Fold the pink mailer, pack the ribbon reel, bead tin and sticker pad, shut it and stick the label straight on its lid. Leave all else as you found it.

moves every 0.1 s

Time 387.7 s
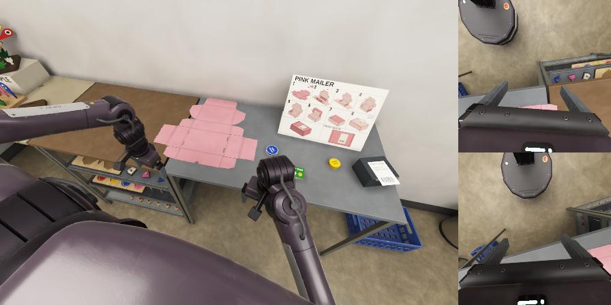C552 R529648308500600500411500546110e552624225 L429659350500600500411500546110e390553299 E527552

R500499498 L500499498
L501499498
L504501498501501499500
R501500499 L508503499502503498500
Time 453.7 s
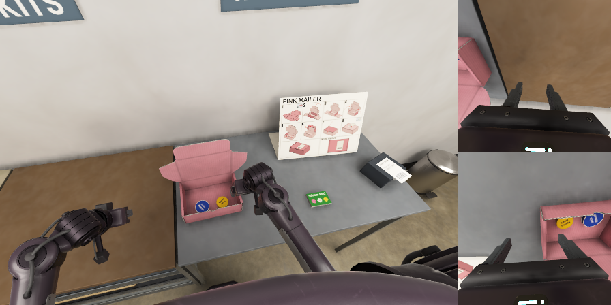C550 R523669339493595529402500479106e565626243 L412658313489587548402500478050e427621203 E488550

R556503503500501500500
R555506502
R555507502
R556508502500502499500
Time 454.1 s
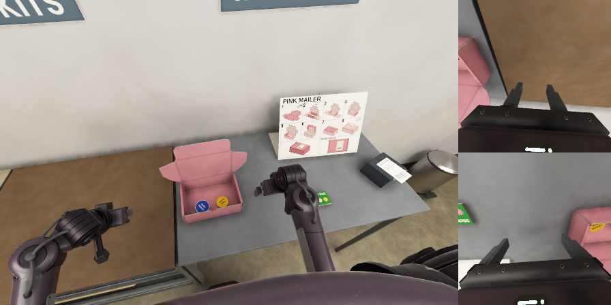C550 R547671341493596529402499479110e555626235 L412658313489587548402500478050e427621203 E488550

R557510502
R556510502
R556510502500501500500
R556510501500502500500e495501523
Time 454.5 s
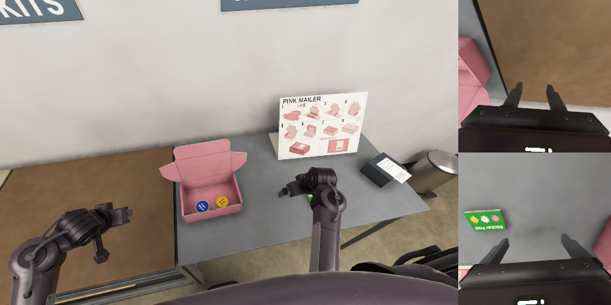C550 R571676342494596529402499481110e546626240 L412658313489587548402500478050e427621203 E488550

R555510501
R557509501500502499500
R553509502
R543507501
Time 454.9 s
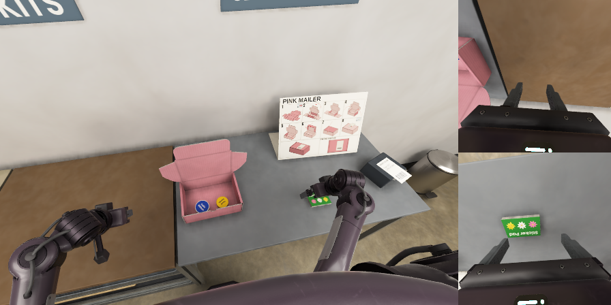C550 R592680342495596529402500483110e548626251 L412658313489587548402500478050e427621203 E488550

R529504500500501500500
R514501499
R504499499
hold
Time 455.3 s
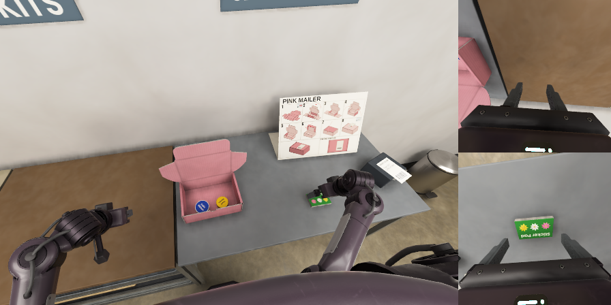C550 R599682342495596529401500483110e551626255 L412658313489587548402500478050e427621203 E488550

hold
hold
R501500499
R501503499
R500516499
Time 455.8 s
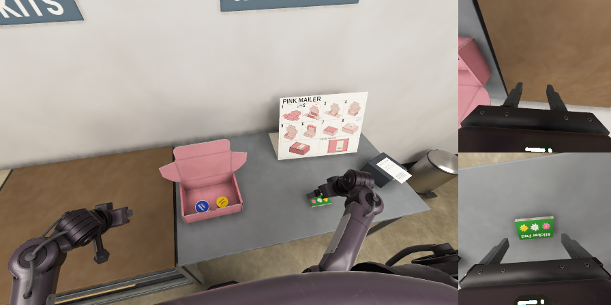C550 R600682342495596529401500483110e551626255 L412658313489587548402500478050e427621203 E488550

R499529498500500500490
R499526498
R500514498
R500504499
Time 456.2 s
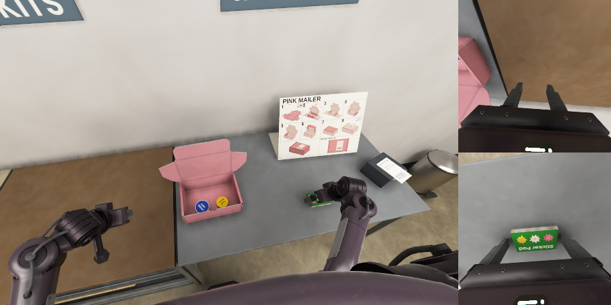C550 R599692342495596528401500483104e555627252 L412658313489587548402500478050e427621203 E488550

hold
hold
R500499499500500500486
hold
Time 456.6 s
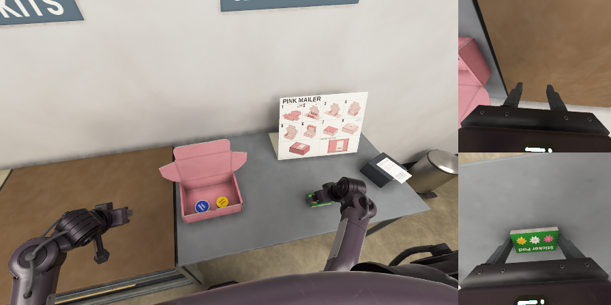C550 R599692342495596528401500483090e555627252 L412658313489587548402500478050e427621203 E488550

hold
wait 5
R499499500
hold
R499499499
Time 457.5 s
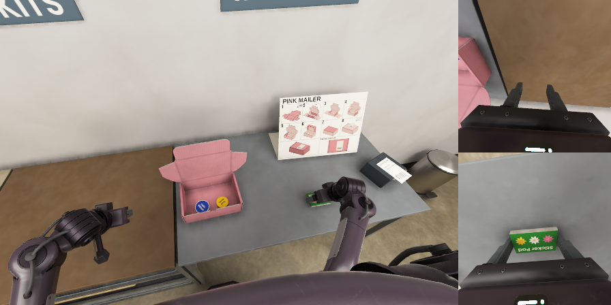C550 R599692342495596528401500483090e555627252 L412658313489587548402500478050e427621203 E488550

hold
hold
R495480499501500500504
R487463500
R470467502
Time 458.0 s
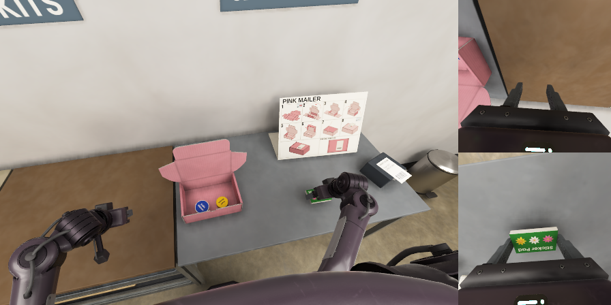C550 R595683342495595529401500484090e551627252 L412658313489587548402500478050e427621203 E488550

R454480502499499500500
R447487502
R446489503500499500500
R446489503
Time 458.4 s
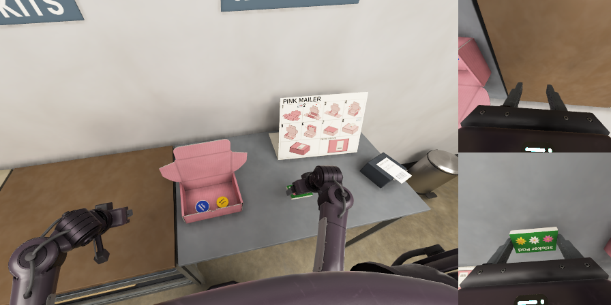C550 R572677344495596528402500482089e549626244 L412658313489587548402500478050e427621203 E488550

R446489504501498501500
R446489504
R446489504
R446489503500499500500
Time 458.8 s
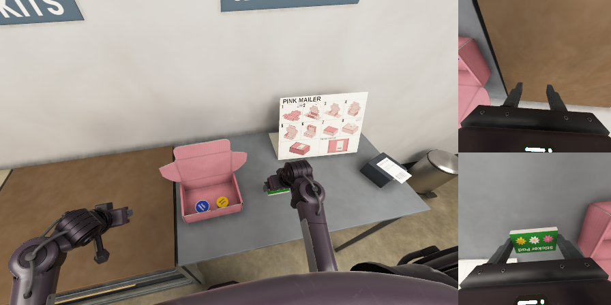C550 R548672346495596529402500481089e554627240 L412658313489587548402500478050e427621203 E488550

R446490502500498500500
R446492503
R445494503500499501500
R445496503
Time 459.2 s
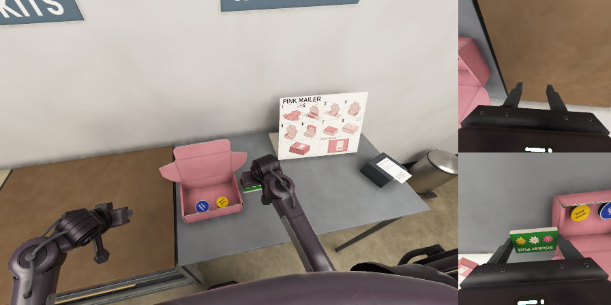C550 R524669348494596529402500480089e561627247 L412658313489587548402500478050e427621203 E488550

R445497503
R445498503500499500500
R445498503
R445498503500499501500
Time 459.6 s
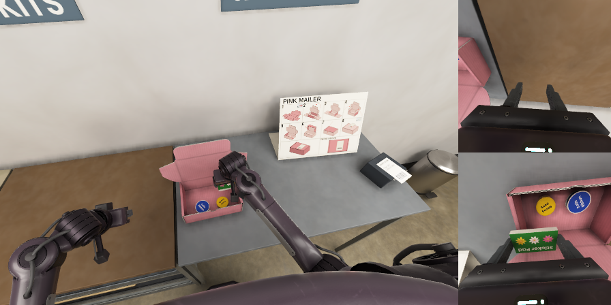C550 R499669350494596528402501479089e558626260 L412658313489587548402500478050e427621203 E488550

R448500503
R457506502
R470511501
R485508500
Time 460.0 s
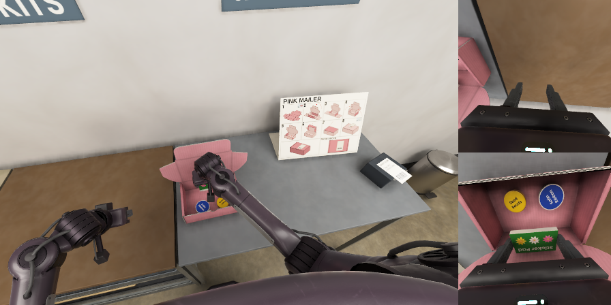C550 R483672351494596528402500478089e549623269 L413658313489587548402500478050e428621203 E488550

R496502499
hold
hold
hold
hold
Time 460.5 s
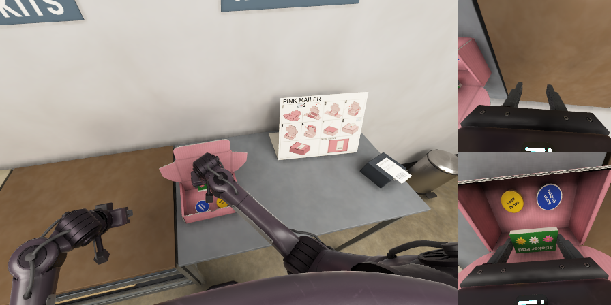C550 R482673351493596528402500478089e548623270 L412658313489587548402500478050e427621203 E488550

hold
hold
R503499499
hold
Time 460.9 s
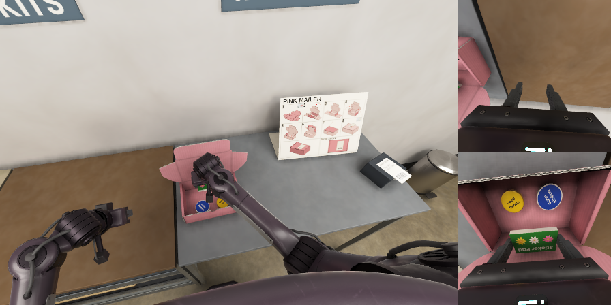C550 R482673351493596528402500478089e549623269 L413658313489587548402500478050e427621203 E488550

hold
hold
R501515500
R500531499
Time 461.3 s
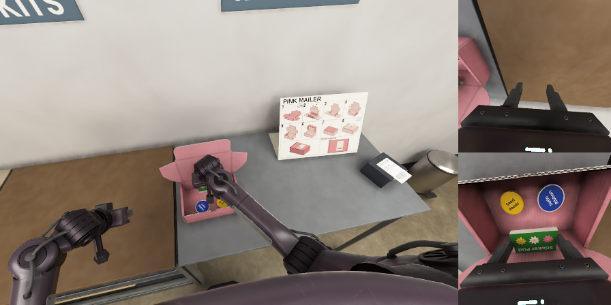C550 R482678351494596528402500478089e548623269 L412658313489587548402500478050e427621203 E488550

R500537499
R501535499
R501524499
R501512499500500500511
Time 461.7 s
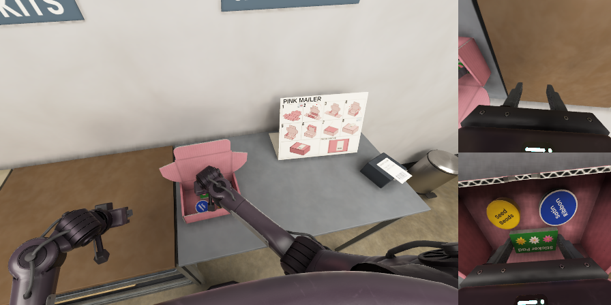C550 R482690351494596528402500478089e547622269 L413658313489587548402500478050e427621203 E488550

R501504499
hold
hold
hold
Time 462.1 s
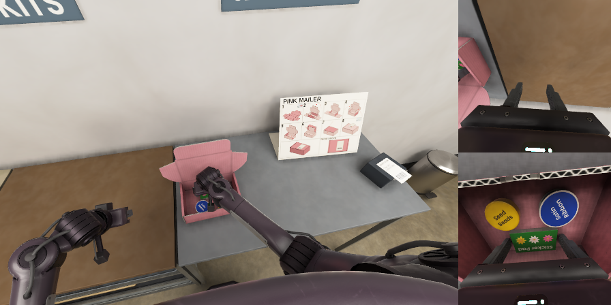C550 R482691351494596528402500478100e546622270 L413658313489587548402500478050e427621203 E488550

hold
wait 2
R503477494501498500500 L509497509498507503500
R504454490501496499460 L517495519495515506500
R508448488501494498460 L520493524494517507500
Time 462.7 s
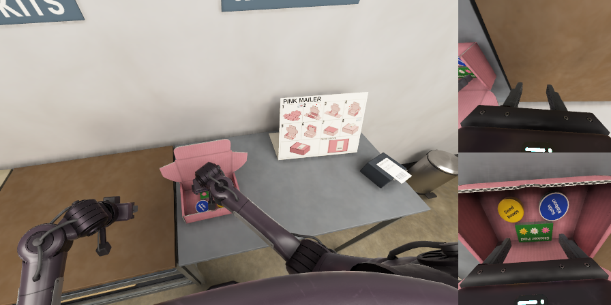C550 R483681349493595529403501475100e550623268 L416658317490588546401495489050e427623210 E488550

R514454488501491497460 L520494524495517507500
R524465493501488496500 L520494524495517507500
R534474500501485496460 L520494523494517506500e527506546
R541480505502483495466 L519493523494517506500e536504544
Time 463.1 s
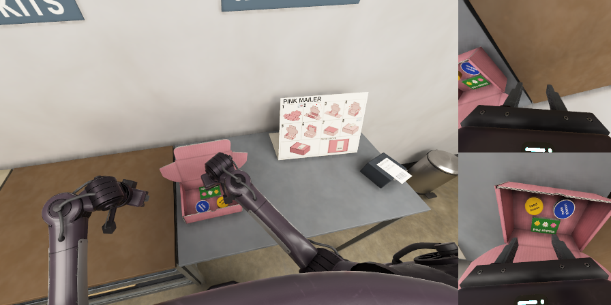C550 R492666346493595529409506459070e557625263 L424655328492591541402485515050e433626228 E488550

R545484507502482494500 L521493522494517507500e529500538
R546486508502482494500 L520493522495517507500e519497532
R544485509502482494500 L518494522495517507500e511495528
R540485514502482494500 L518494523495516506500e504493526
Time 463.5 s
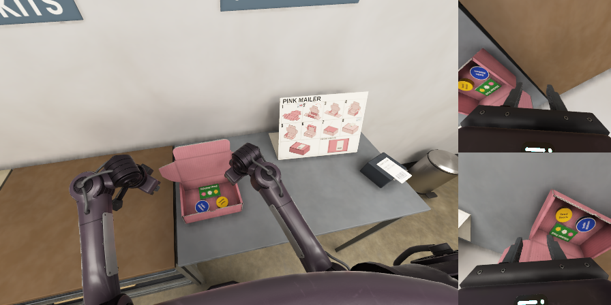C550 R514658351493595531427516433050e558626256 L433652340493594535414477545050e443625243 E488550

R534485520502482494500 L520495525495514506500e497491527
R527485527502482494500 L523497528497509504500
R520487532502484494500 L523499527
R499490530502488496500 L514499516
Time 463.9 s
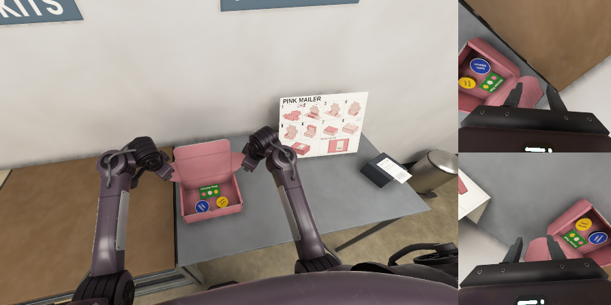C550 R524653361493595531446523419050e553625262 L442652350492595531420475555050e441621254 E488550

R481493524501493498500
R481496513501497499500
R490497504
hold
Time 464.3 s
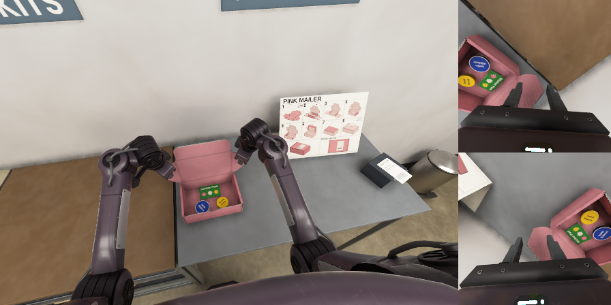C550 R518651368493595532452525416050e552623270 L443652351492594532420475554050e441620254 E488550

R500499499 L501499499500501500500
hold
hold
hold
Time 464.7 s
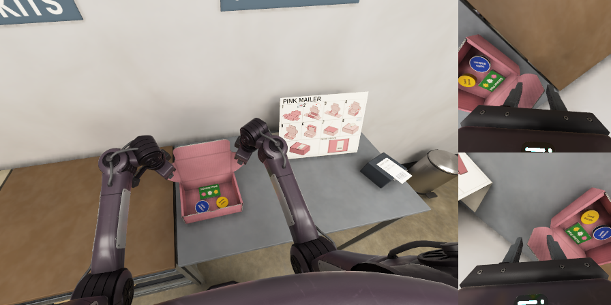C550 R517652369493595532452525416050e551623270 L443652351493595532420475555050e440620254 E488550

hold
hold
R499499498 L501498498
hold
hold
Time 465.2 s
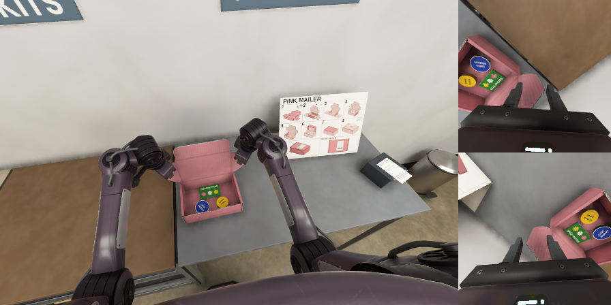C550 R517652368493594532452525416050e552623270 L443651351493595532420475555050e441620254 E488550

hold
R498499494 L503499496
R496499488500500500462 L506499492500500500462
R499499480 L508499483
R503499476 L507499477
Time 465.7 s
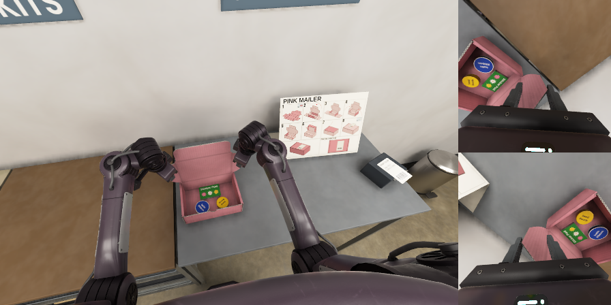C550 R516652365493595532452525416050e552624266 L445651349493595532420475555050e443622251 E488550

R503499482 L505499483
R501499492500502500500 L503499493500499500500
R498500497499508502500 L504500498500493498500
R496500495498514505500 L506500497501486495500
